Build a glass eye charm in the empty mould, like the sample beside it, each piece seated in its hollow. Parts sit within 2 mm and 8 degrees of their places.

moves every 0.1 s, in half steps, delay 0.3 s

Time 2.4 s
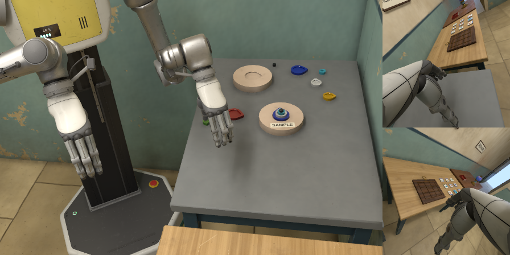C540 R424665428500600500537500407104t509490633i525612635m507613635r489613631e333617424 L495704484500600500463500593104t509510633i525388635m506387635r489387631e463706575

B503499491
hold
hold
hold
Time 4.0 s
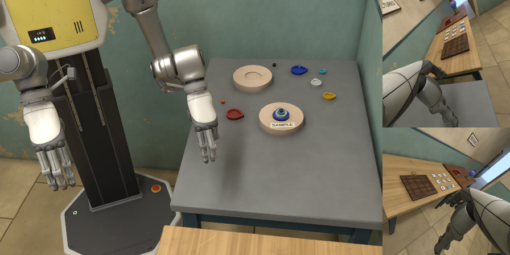C540 R414665422500600500530500405104t509490633i525612635m507613635r489613631e321617425 L489704473500600500470500595104t509510633i526388635m506387635r490456572e464706563

L575514525498474500500t502491499m500510500
L595516529500468500500t501492500m500510500
L608516537500464498500t500497500i500502498m500505500
L610516550500462498500t500498500i500502499m500504500
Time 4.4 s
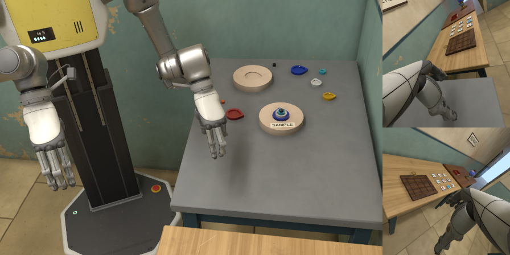C540 R414665422500600500530500405104t509490633i525612635m507613635r489613631e321617425 L496706476500600500460500592085t510499634i526400638m506397635r489457572e468704568

L604516563500462498500t500499500i500503500
L598514576500462498500t500498500i500501500
L591514585500460498500t500493500i500504500m500504499r500500498
L584512592500460498500t500499500i500502500m501500500r500500499
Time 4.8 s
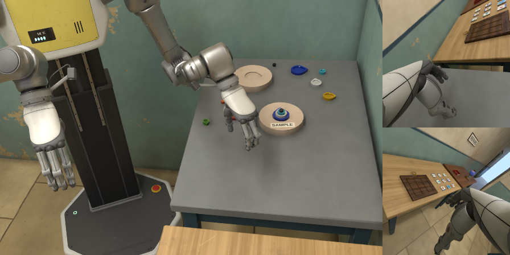C540 R414665422500600500530500405104t509490633i525612635m507613635r489613631e321617425 L519709484499600500438500579074t511494634i526402635m506404635r489457572e471703571

L575512599500460498500t500501500r500500501
L564512608500460498500r500500501
L553514612502460498500m500499500
L542514617502458498500
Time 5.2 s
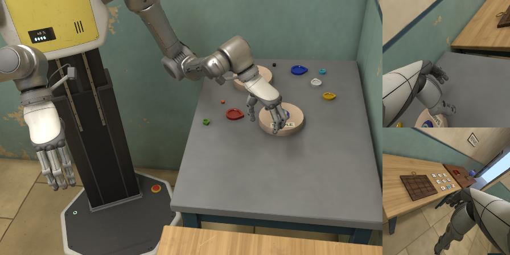C540 R414665422500600500530500405104t509490633i525612635m507613635r489613631e321617425 L537712502499600499419500559068t512490634i526405635m507407635r489457570e471702578

L536512620502458498500
L528512621500456498500
L521514622500454500500
L516514621502454500500e475488547
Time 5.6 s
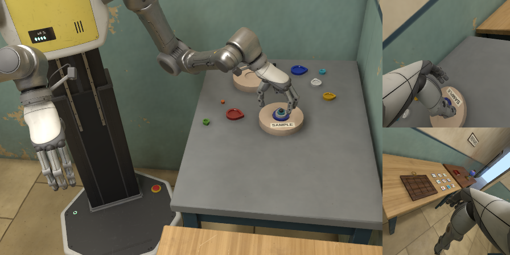C540 R414665422500600500530500405104t509490633i525612635m507613635r489613631e321617425 L548716525500600499406500533071t512492634i526405635m507405635r489457571e466702586

L512514619502454500500e483484552
L516514617502452498500e483490532
L522514616502450500500e489500509
L533514610502450500500e505500497
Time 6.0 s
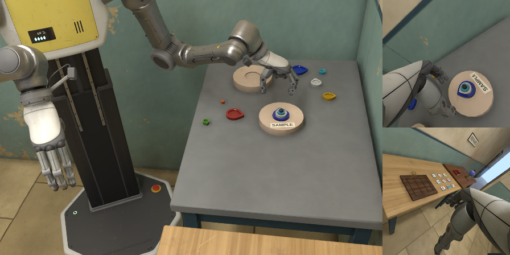C540 R414665422500600500530500405104t509490633i525612635m507613635r489613631e321617425 L553718550500600499400500501071t512492634i526405635m507405635r489457571e460701594

L544514607502450500500e521500493
L554514604502452498500e538496491
L560516603502454498500e548494490
L565518600502454498500e558490488
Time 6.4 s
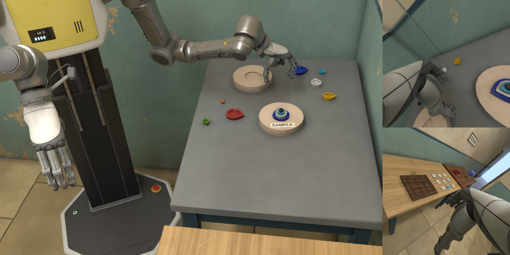C540 R414665422500600500530500405104t509490633i525612635m507613635r489613631e321617425 L561722576500600499408499462071t512492634i526405635m507405635r489457571e459699598

L565520598500454500500e564488489
L560522591500458498500
L554524580502464498500
L540528560502472498500
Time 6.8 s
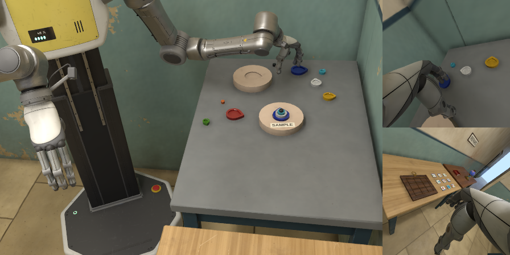C540 R414665422500600500530500405104t509490633i525612635m507613635r489613631e321617425 L572726595500600499422499437071t512492634i526405635m507405635r489457571e467698597

L526532542502480498500
L513530522502488498500
L505524509
L500514502
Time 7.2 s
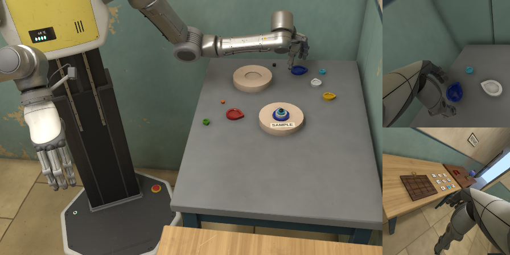C540 R414665422500600500530500405104t509490633i525612635m507613635r489613631e321617425 L583732610500600499440499420071t512492634i526405635m507405635r489457571e479695595

L498506500
hold
hold
L498498502
